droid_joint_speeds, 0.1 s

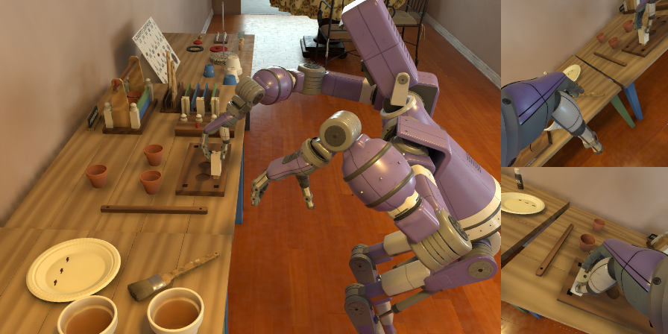R joints 127 13 -84 79 69 -67 63, 622 101 928, -9 25 -96, 98 20 -4, 23, tips 14 30 126, 22 68 125, 4 68 125, -12 77 122. L joints 138 107 -60 119 99 -93 14, 343 442 1053, 0 0 -100, -100 0 0, 96, tips 15 12 123, 21 -106 124, 4 -106 125, -13 -107 122. Torso joints 294. Base. Camera 194 1281 1663, 22 -82 -53, -96 -27 1

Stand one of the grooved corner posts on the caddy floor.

[-0.13, -0.03, -0.02, -0.02, -0.05, 0.14, -0.16, 0.92, 0.000, 0.000, 0.000, 0.000, 0.000, 0.000, 0.000, 0.000, 0.000, 0.000, 0.000, 0.000, 0.00, 0.00, 0.00, 0.00, 0.00, 0.00, -0.01, 0.00, 0.000, 0.000, 0.000, 0.000, 0.000, 0.000, 0.000, 0.000, 0.000, 0.000, 0.000, 0.000, 0.000, 0.000, 0.000, 0.00]
